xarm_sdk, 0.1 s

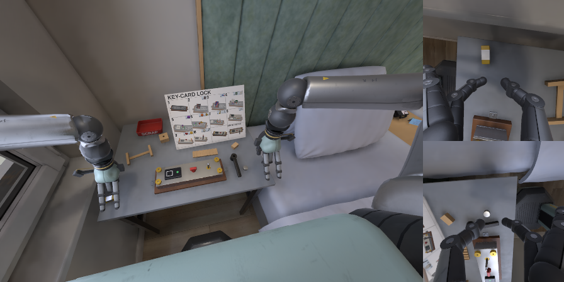R 419 -297 138, 0 -1 -100, -100 -1 0, 30, tips 0 -25 145, 23 102 129, 0 23 147, -23 100 132. L 446 337 75, -8 22 -97, 100 7 -6, 25, tips 0 22 145, 23 -101 131, 0 -20 147, -23 -101 131. Base. Camera 130 -15 656, 63 -13 -77, -20 -98 0
right.set_servo_cartesian([419.4, -296.8, 138.1, 179.7, -0.4, -89.4])
right.set_gripper_position(203)
right.move_thumb(0.0, -25.1, 145.0)
right.move_index(23.0, 102.5, 129.2)
right.move_middle(0.0, 22.8, 146.9)
right.move_ring(-23.0, 99.5, 131.9)
left.set_servo_cartesian([446.4, 336.8, 74.6, -176.3, -12.7, 93.2])
left.set_gripper_position(166)
left.move_thumb(0.0, 22.4, 145.2)
left.move_index(23.0, -100.6, 131.0)
left.move_middle(0.0, -20.0, 146.5)
left.move_ring(-23.0, -100.6, 131.0)
base.move(0.0, 0.0, 0.0)

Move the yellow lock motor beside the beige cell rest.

right.set_servo_cartesian([419.0, -296.9, 138.3, 179.8, -0.4, -89.4])
right.set_gripper_position(204)
right.move_thumb(0.0, -25.0, 145.1)
right.move_index(23.0, 102.5, 129.1)
right.move_middle(0.0, 22.7, 146.9)
right.move_ring(-23.0, 102.9, 128.7)
left.set_servo_cartesian([436.2, 347.3, 75.0, -176.2, -12.8, 95.4])
left.move_thumb(0.0, 22.3, 145.3)
left.move_index(23.0, -103.0, 129.5)
left.move_middle(0.0, -20.2, 146.4)
left.move_ring(-23.0, -103.0, 129.5)
